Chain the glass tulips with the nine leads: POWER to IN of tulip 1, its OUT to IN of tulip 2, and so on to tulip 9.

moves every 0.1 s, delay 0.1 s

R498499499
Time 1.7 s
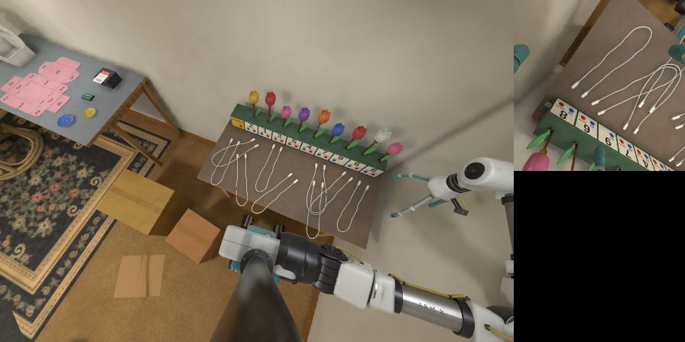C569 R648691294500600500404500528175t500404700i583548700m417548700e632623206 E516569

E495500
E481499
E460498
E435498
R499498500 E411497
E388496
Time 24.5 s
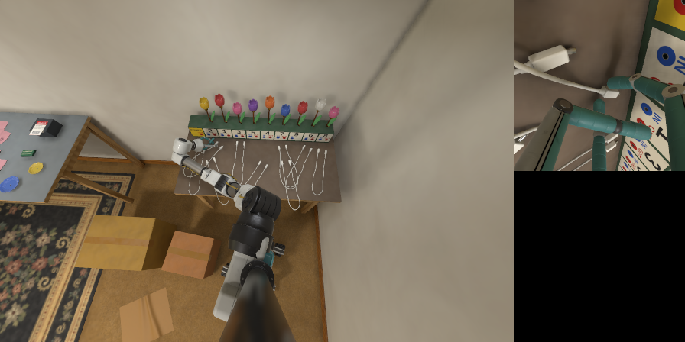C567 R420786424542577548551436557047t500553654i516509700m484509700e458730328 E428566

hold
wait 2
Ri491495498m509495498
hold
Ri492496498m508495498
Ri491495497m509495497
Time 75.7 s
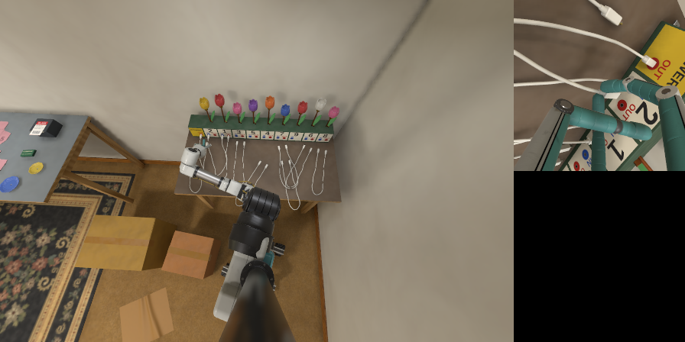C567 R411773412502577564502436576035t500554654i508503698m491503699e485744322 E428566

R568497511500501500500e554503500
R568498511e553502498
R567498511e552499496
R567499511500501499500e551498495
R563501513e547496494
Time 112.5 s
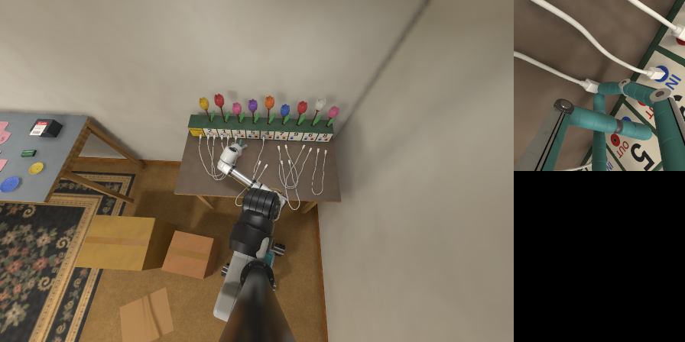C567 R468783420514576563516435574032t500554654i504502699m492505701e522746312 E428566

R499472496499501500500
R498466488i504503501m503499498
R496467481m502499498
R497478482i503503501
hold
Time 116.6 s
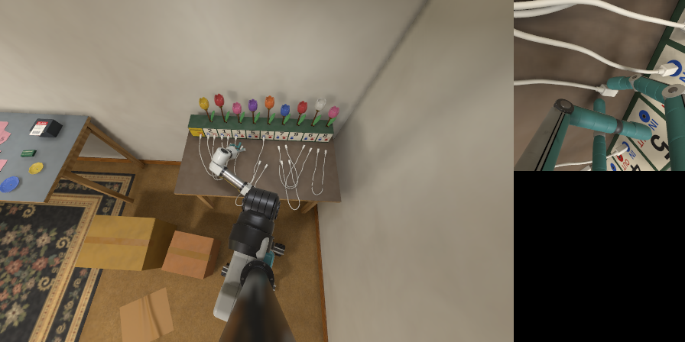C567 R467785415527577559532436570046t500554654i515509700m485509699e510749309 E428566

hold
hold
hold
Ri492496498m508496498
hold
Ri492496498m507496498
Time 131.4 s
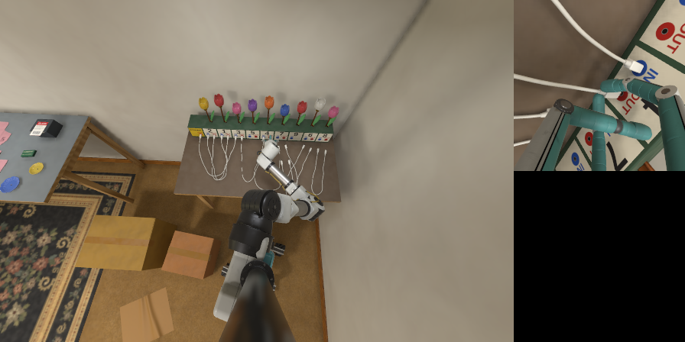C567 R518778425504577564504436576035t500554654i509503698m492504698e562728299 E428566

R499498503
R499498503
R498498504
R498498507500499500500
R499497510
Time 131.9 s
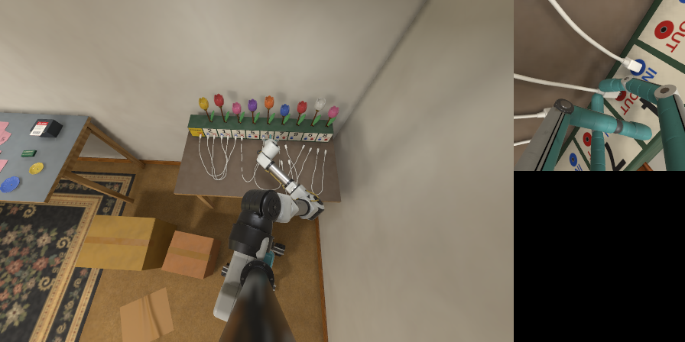C567 R518778426504577564504436577034t500554654i508501698m491502698e562728301 E428566

R499496513
R499496514
R499496515i490505498m511504498
R499497516i491508499m510508499
R499497515i492510500m509510500
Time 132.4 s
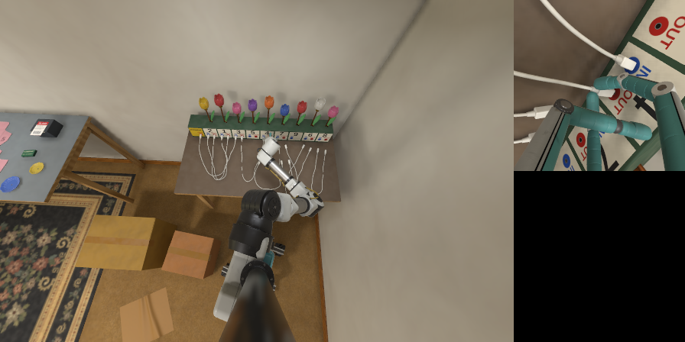C566 R518777431503577564503436577036t500554654i508494696m491495696e562727306 E428566

R499499509
R499501498i489507499m511507499
R498502488e503501488
R498503486
hold
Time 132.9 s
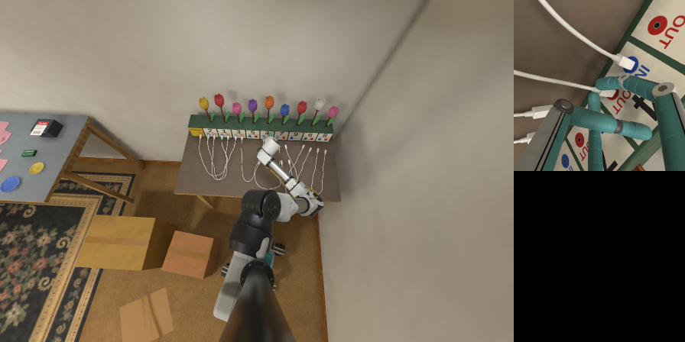C566 R518778430503577564503436577034t500554654i509499698m492499698e562727306 E428566

R499500494m511500497
Ri489497496m512497496
Ri489495495m512496495
hold
Ri513507500m491506500
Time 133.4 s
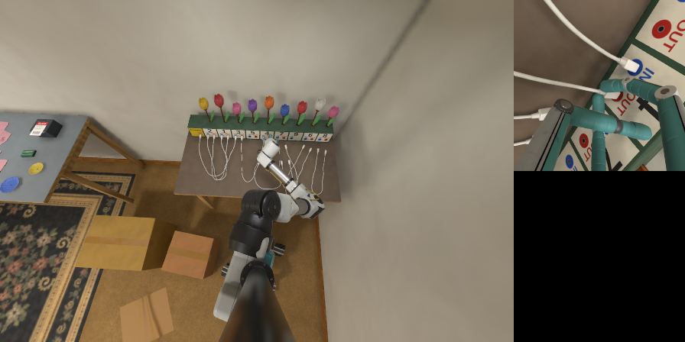C567 R518778427503577564503436577035t500554654i508503698m491503699e562727302 E428566

Ri512507499m487508500
Ri512508499m486508500
Ri503503501m495503501
Ri498500502m503499501
Ri496499502m505497501
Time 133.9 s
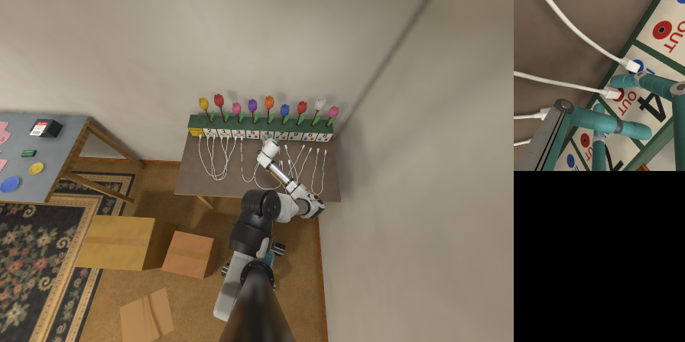C567 R518778427503577564503436577054t500554654i520510698m479511699e562727301 E428566

Ri496499501
Rm502499500
hold
hold
R497487493500504500500
R493478484500508500500
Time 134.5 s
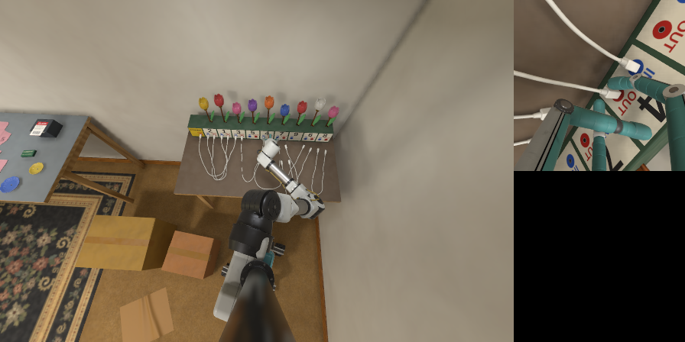C567 R518778427503577564503436577047t500554654i516509700m484509699e562727302 E428566

R484476468500512500500
R474484453500515500500e477521484
R467491442500517500500e469526479
R464496437500518500500e464528476
R463498435500519500500e460528476
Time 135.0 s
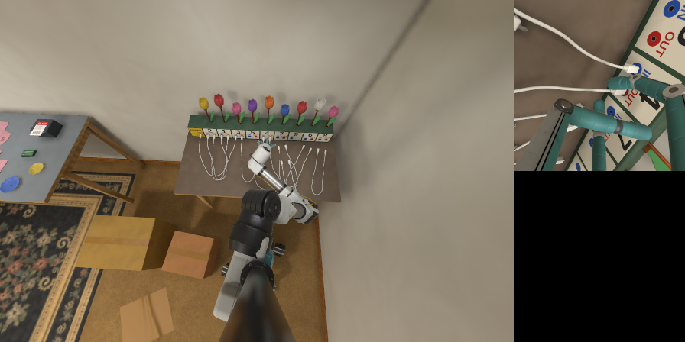C567 R511772411514577563517436575047t500554654i516509700m484509699e556733296 E428566

R463499436500518500500e458526477
R467498443500516500500e460522480
R473498453500513500500e466518484
R483498470500509500500e477511491
R491499484
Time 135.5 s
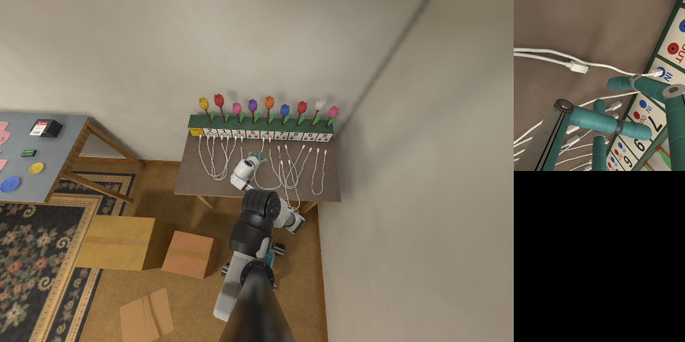C567 R499771389527576558533436569047t500554654i516509700m484509699e541743287 E428566

hold
hold
hold
hold
R500510499500498500500
R501520498500496500500
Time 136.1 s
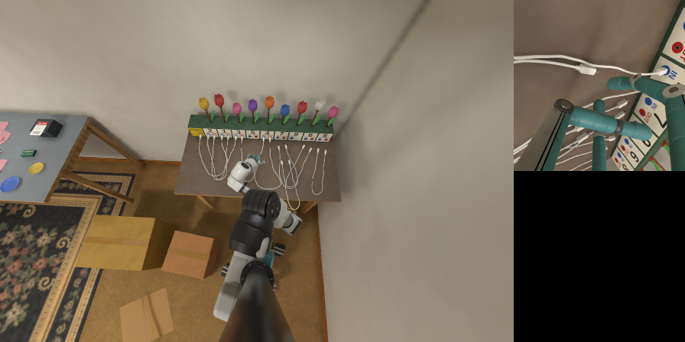C567 R498771386529577557535436568047t500554654i516509700m484509699e538745285 E428566

R502530497499494499500
R501533497499494500500
R501532497e511494492
R500527498500498500500
R500517499
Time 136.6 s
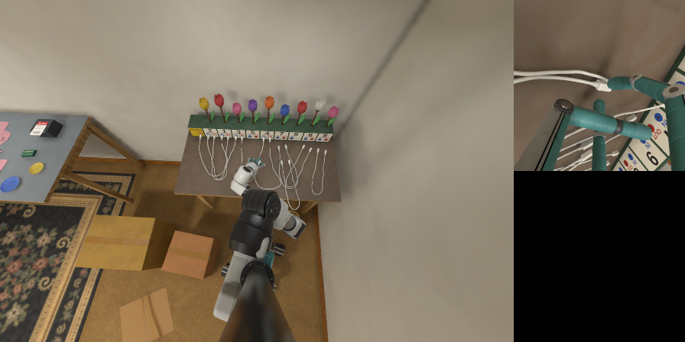C567 R498783386526577558531436571047t500554654i516509700m484509699e542743281 E428566

R500509499
hold
hold
hold
Ri496497501m504498501
Ri493495498m507496498
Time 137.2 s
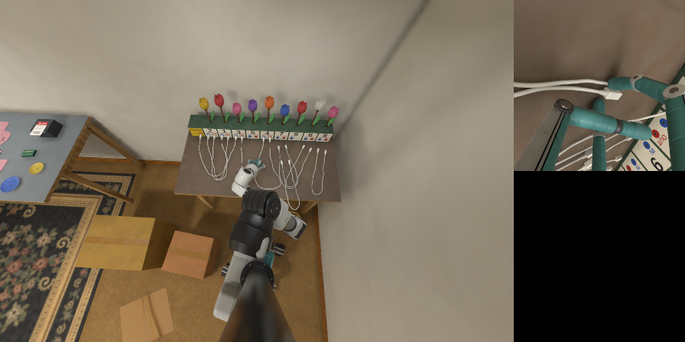C566 R498787386526577559530436571047t500554654i515510700m484509699e543742280 E428566

Ri492495498m508496498
Ri491494497m509494497
Ri492494498m509494497
Ri492492497
Ri492492496m506496497
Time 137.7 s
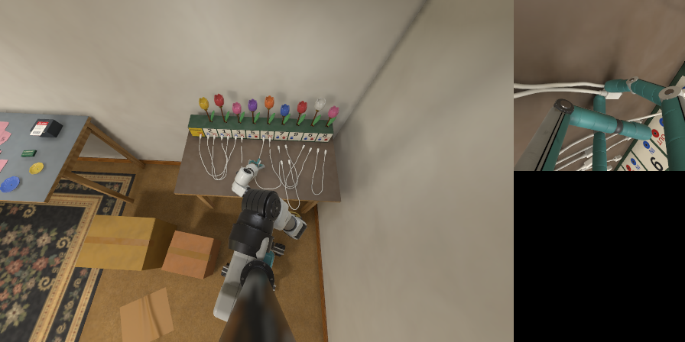C566 R498787386526577559530436571039t500554654i511508700m491505698e543742280 E428566

Ri492493496
hold
hold
Ri502499499m496502499
Ri505501499
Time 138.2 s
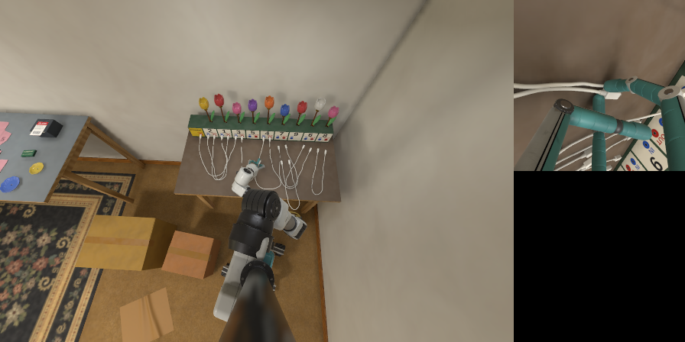C567 R498787386526577559530436570038t500554654i511507699m491504697e543742280 E428566

Rm496502499
Ri504501501m493504501
Rm496503502
hold
Ri499501501
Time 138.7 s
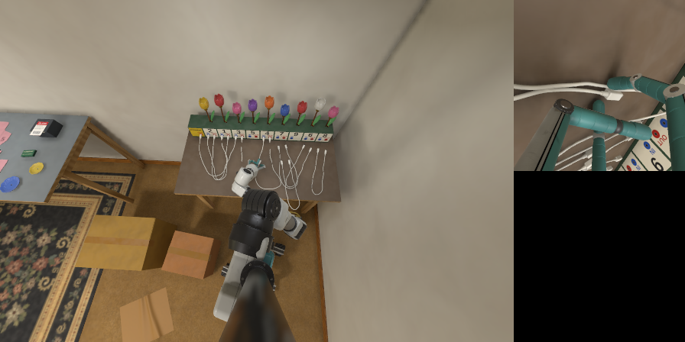C567 R498787386526577559530436571047t500554654i515510700m484509698e543742280 E428566

hold
Ri498500501
Ri499499500
Ri500499499
Ri500498498
hold
Ri500499500
R499494499i500501501
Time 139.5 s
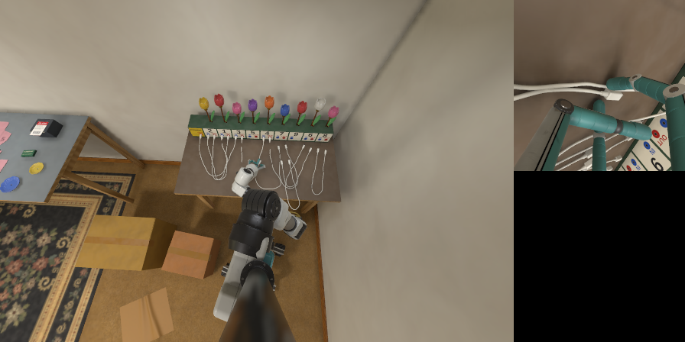C567 R498787386526577559530436571047t500554654i515508699m484509698e543742280 E428566

R499486499
R500476499
R500468499m501500501
R500465499e500500512
R499466499
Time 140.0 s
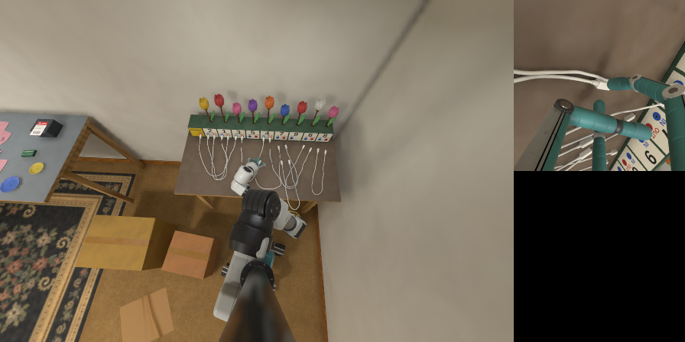C567 R498781386526577559530436571047t500554654i515509700m484509699e543743281 E428566

R499473499
R499483499
hold
Ri501500500
hold
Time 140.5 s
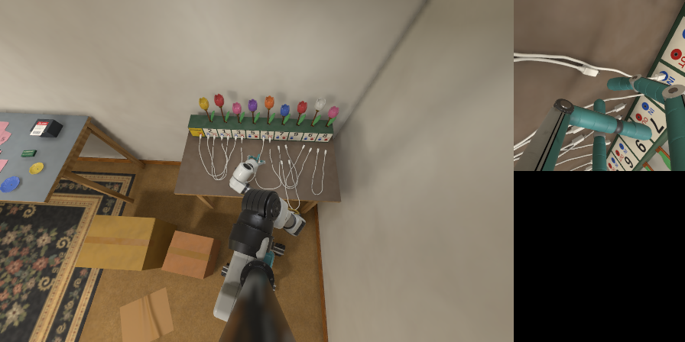C567 R498772386526577559530436571046t500554654i515509700m485509699e542743284 E428566

hold
R497499491500499500500
R494499482500498500500
R491499469501497500500
R488499461501497500500e506496474
R488499460
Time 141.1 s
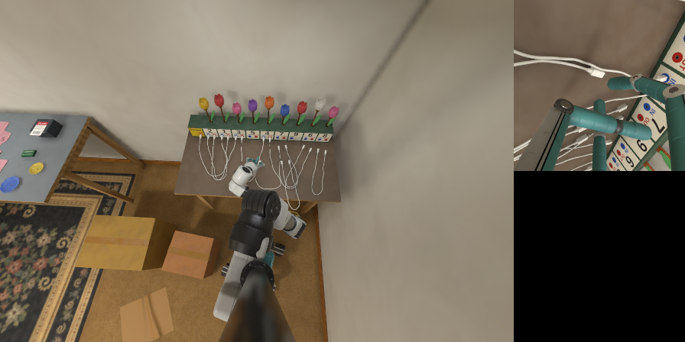C567 R496772380524577559529436571047t500554654i516509700m485509699e542743280 E428566

R490499467500498501500
R493499479
R497500489500499500500
hold
R499499498
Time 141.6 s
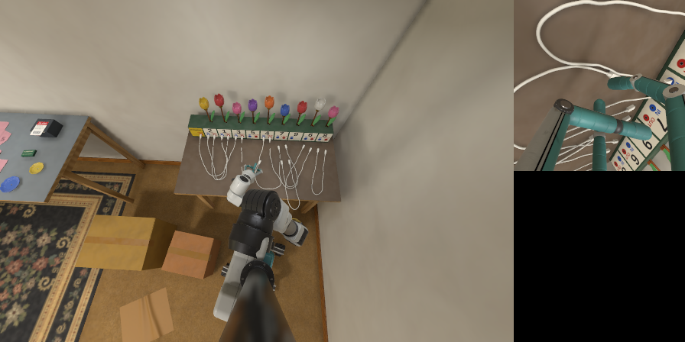C566 R493771370523577560527436571047t500554654i516509700m485509699e544741272 E428566

R499499499
hold
R502499505500501500500
R506499516500502500500
R511499531500503500500e499504525
R516499545500504500500e498504535
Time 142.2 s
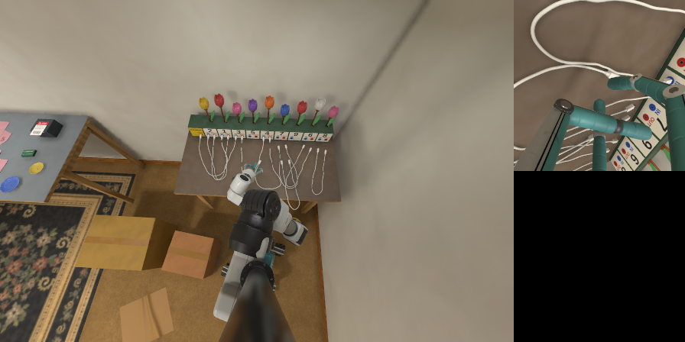C566 R494771373523577560528436571047t500554654i516509700m485509699e543741273 E428566

R518500550500504500500e498504539
R517499547500504500500e496503535
R513498535500503500500e497502527
R507498519e498501516
Re499500508
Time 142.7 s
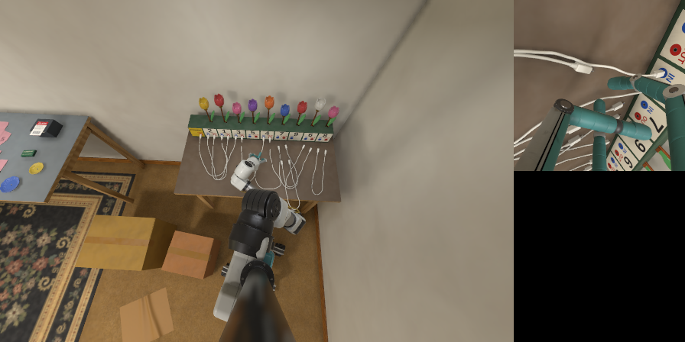C567 R500772389526577558531436570047t500554654i516509700m485509699e542743286 E428566

hold
hold
hold
Ri495497500m505497501
hold
Ri495497500m505497500
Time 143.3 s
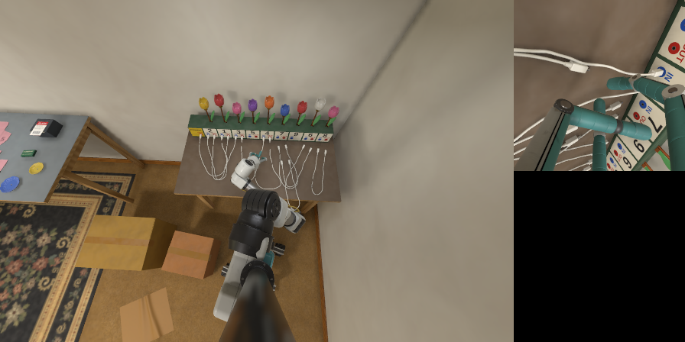C567 R501772391527577558532436570043t500554654i513508700m487508700e542743287 E428566

hold
hold
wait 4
R500512500
R500525500
R500533499500501500500
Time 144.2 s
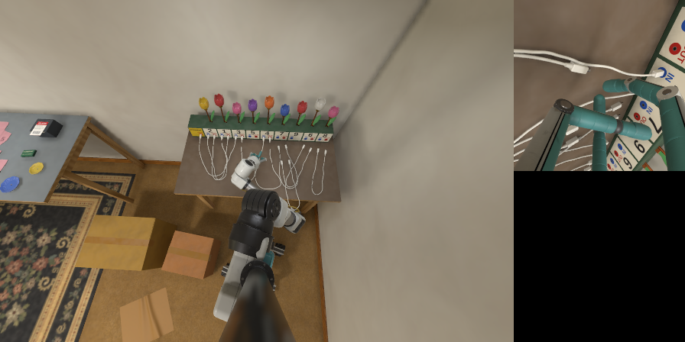C567 R501773391527577558532436570038t500554654i510506700m490506700e542743287 E428566

R500532499e502499492
R500523499
R500512499
hold
hold
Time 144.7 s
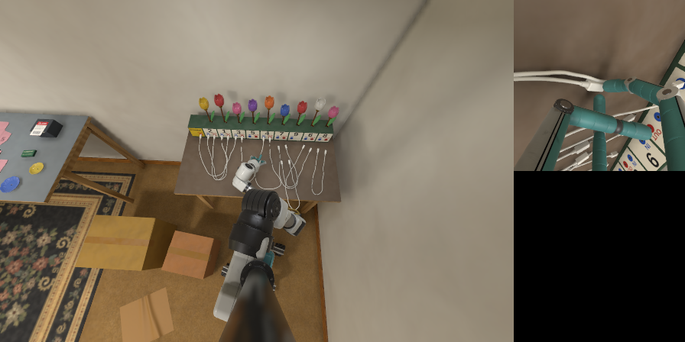C567 R501784391527577558532436570038t500554654i510506700m490506700e542743284 E428566

hold
R501499499
R507499501500498500500
R515499503500496500500
R521500504501495500500
R525500505501494500500i499499500
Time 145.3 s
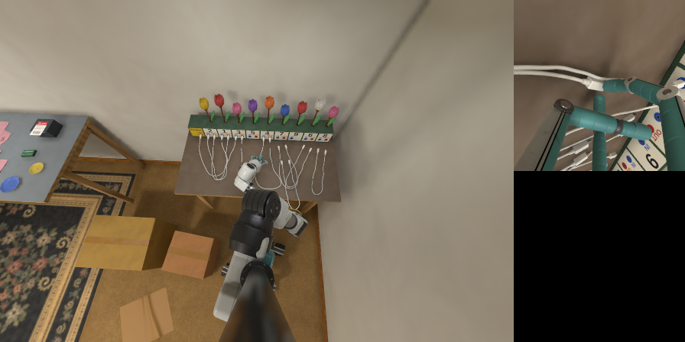C567 R504784392526577559531436570038t500554654i510506700m490506700e544742283 E428566

R525500505500494500500
R523499505500495500500i498498500
R517499504i497497499
R509500502500498500500i497497499
R503500500i497497499
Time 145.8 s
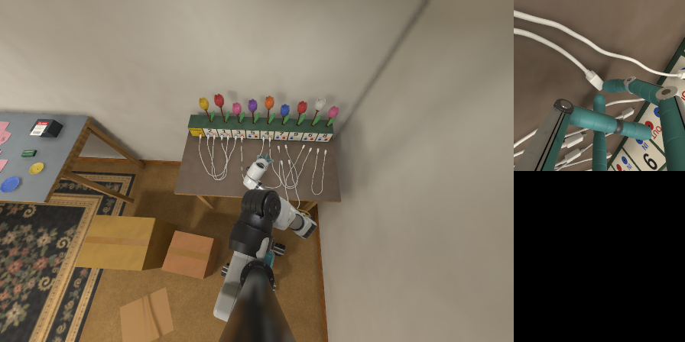C566 R512784394522577561526436572038t500554654i509505700m490506700e553736281 E428566

hold
Ri498498499
hold
R500491499i499499500
R500477498
R498466493
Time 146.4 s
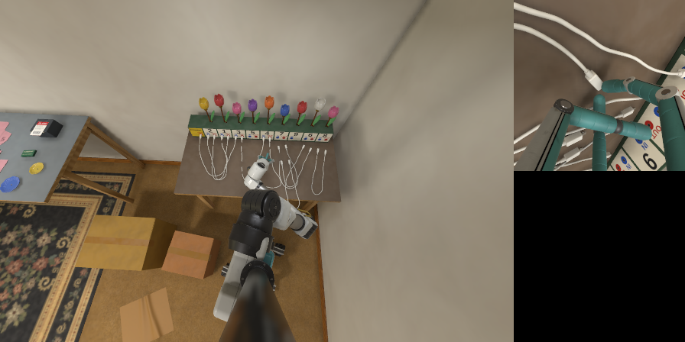C567 R512783394521577561526436572037t500554654i508504699m490506700e554736280 E428566

R494464485500501500500i501501500e502499502
R493471482
R494482486
hold
hold
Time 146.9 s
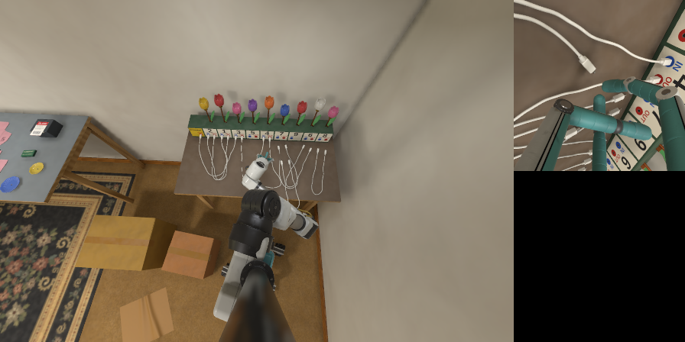C566 R511772390522577560526436572037t500554654i509505699m490506700e555735280 E428566

hold
hold
Ri505503500m495503500
hold
Ri505503500
Rm498501500
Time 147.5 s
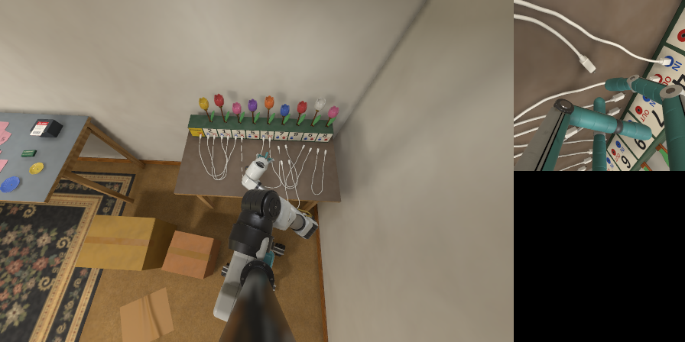C567 R511772389522577560526436572044t500554654i513508699m486508700e554735280 E428566

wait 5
R495499499500507500500
R491499500500515500500
R487499501500521500500
R485498502500524500500
R486498502500525499500e448524528
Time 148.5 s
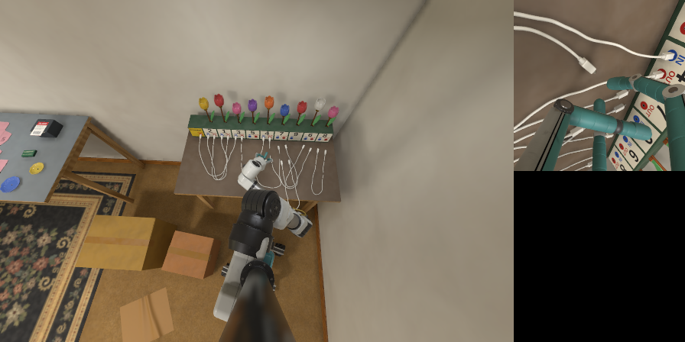C566 R509772390529577557535436568046t500554654i515508699m485509700e547740283 E428566

R487498502500524499500e451519528
R490498501500517499500
hold
hold
hold
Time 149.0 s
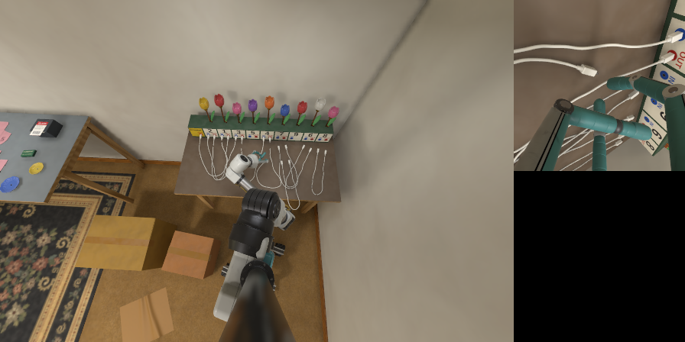C567 R506772389544577547552436556046t500554654i515508699m485509700e530748291 E428566

hold
R500509499
R501519498
R501529498
R501532498500501501500
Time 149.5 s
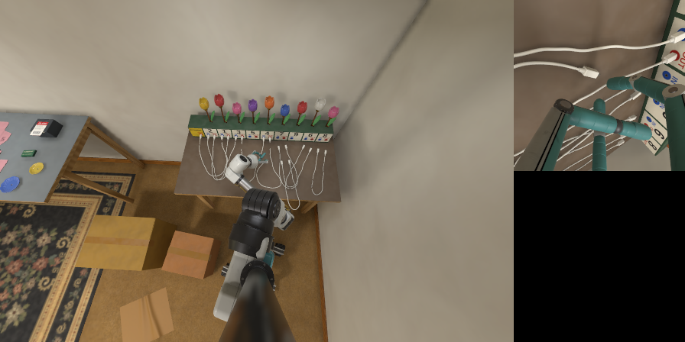C567 R506774389544577547552436556046t500554654i515508699m485509700e530748291 E428566

R500531499e503500492
R500527499
R500517499501500500500
R500509499
hold
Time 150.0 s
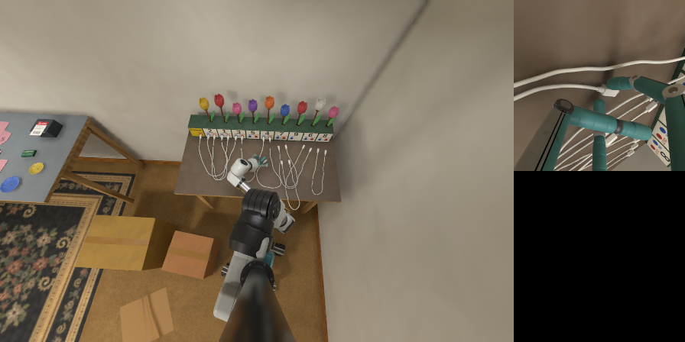C567 R506786389544577546553436555046t500554654i515508699m485509700e530748287 E428566

hold
hold
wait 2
Ri492496498m508495498
hold
Ri493496499m508495498
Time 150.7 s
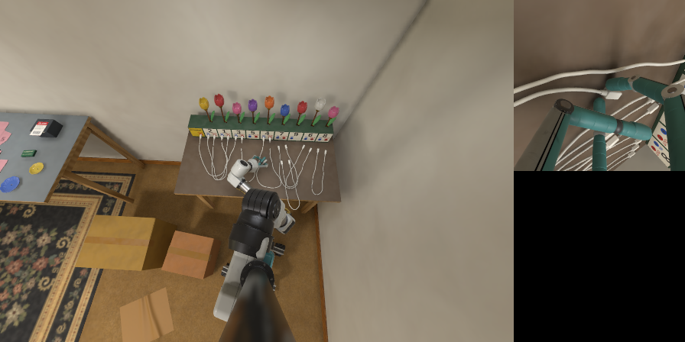C567 R506787390544576547553436555040t500554654i511507698m488507699e530748287 E428566

Ri494496499m508495498
Ri493496499m508495497
Ri492496497m509494496
Ri490495496
Ri490496496m510496496
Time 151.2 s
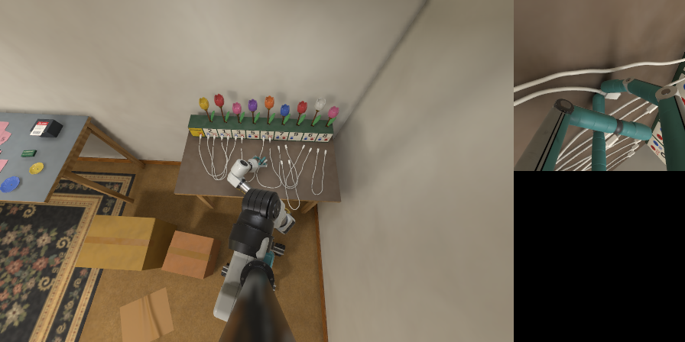C567 R506786390544576547553435555035t500554654i508504699m491504698e530748287 E428566

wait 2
R500489501499497500500
R501476505499493500500
R500463510500489500500
R498459514500487500500e517493519
R491466518500483500500e518492523
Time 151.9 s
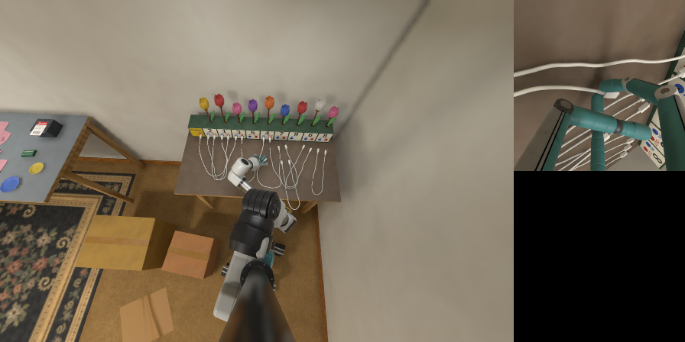C567 R506781391542577549550436558035t500554654i508502698m491502698e533747288 E428566

R484477522500480500500e518491524
R476488526500478500500e516491524
R472494528500477500500e514490525
R470497529500477500500e513490526
R470499530500477500500e513489527
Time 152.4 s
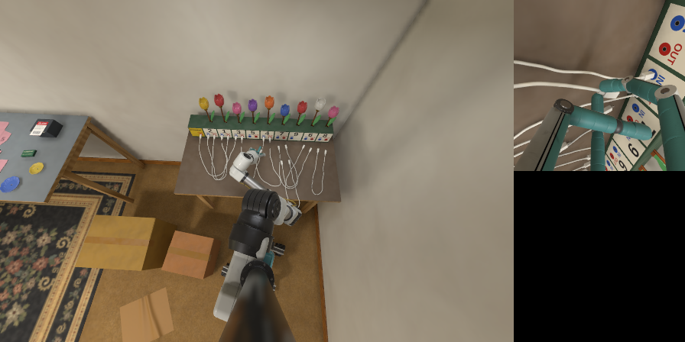C567 R498772401527577558532436570035t500554654i508502698m491502698e539744297 E428566

R470499531500476500500
R471500532500477500500
R476504533500481500500
R482509534500486501500
R490515533500491501500
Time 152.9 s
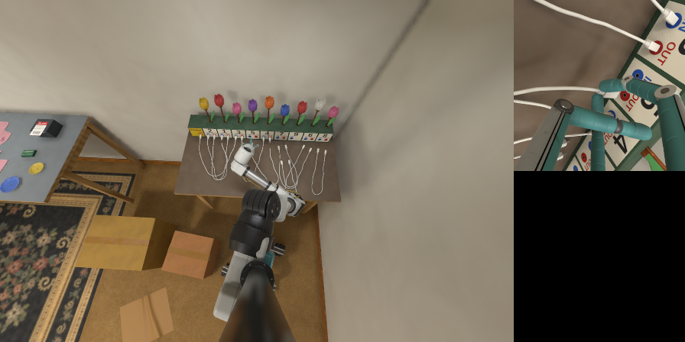C567 R485773414509577563509436576035t500554654i508502698m491502698e543739308 E428566

R496517530
R499513521e498496513
hold
hold
hold
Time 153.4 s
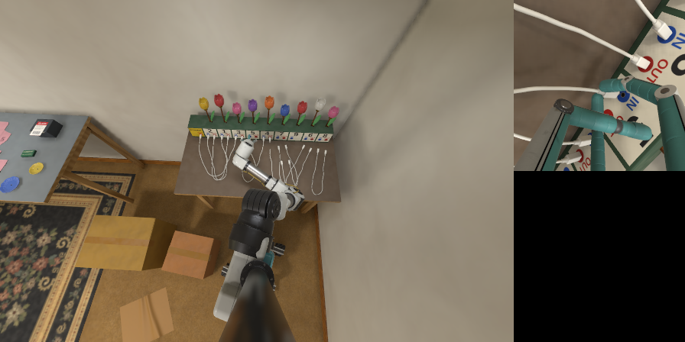C567 R483779425503577563503437577035t500554654i508502698m491502698e542738314 E428566

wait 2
R500497501
R501495502
R501495503i490497496m510497496
hold
R500498502
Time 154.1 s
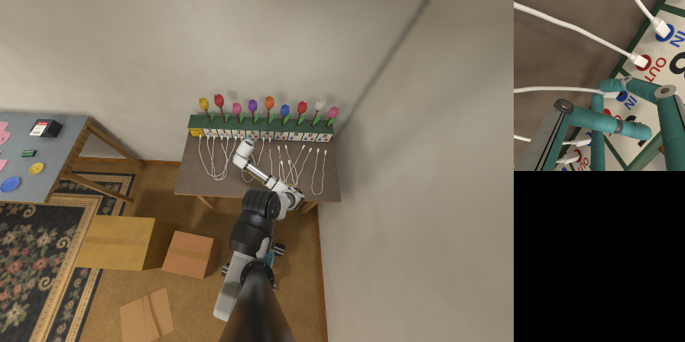C567 R483778426503577564503436577034t500554654i508501698m491502698e542737315 E428566

R500499503i490499497
R500499503
R500499503
R500499502
R499499503
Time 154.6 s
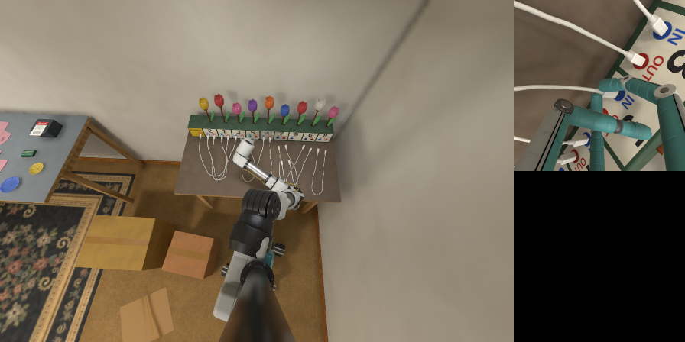C567 R483778427503577564503436577034t500554654i508500698m491501698e542737316 E428566

R499498506
R500497509
R501496512
R501496514
R501496515
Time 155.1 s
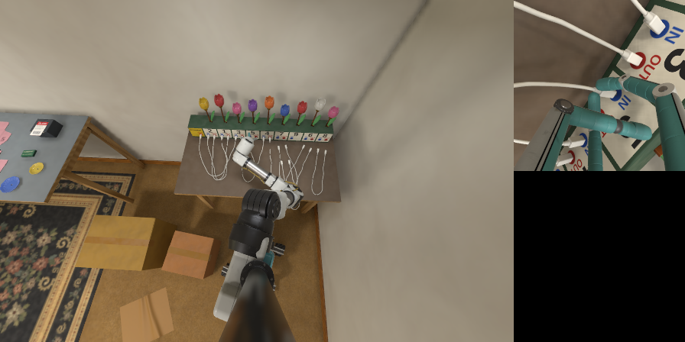C567 R483778429503577563503437577035t500554654i508497697m491498697e541737318 E428566

R501496515i491506499m510504498
R501497512m509505499
R500497508i492510501m509508500
R500500497i493513501m508511500
R499502487i494514502m508511501e504502491
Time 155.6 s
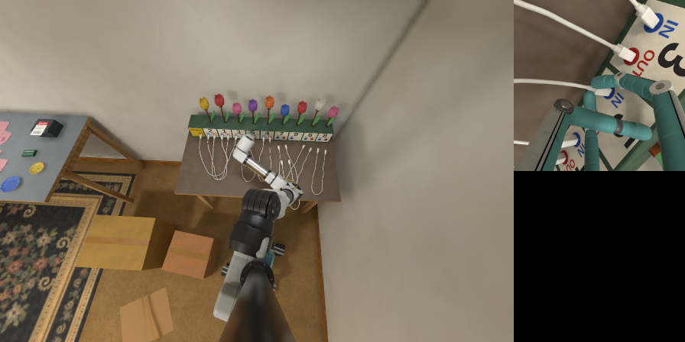C566 R483777434503578563503437578039t500554654i508491695m491492695e541736322 E428566

R499502486
R499500490
Ri493504499m508501498
Ri492500498m509498497
Ri491497497m510497497
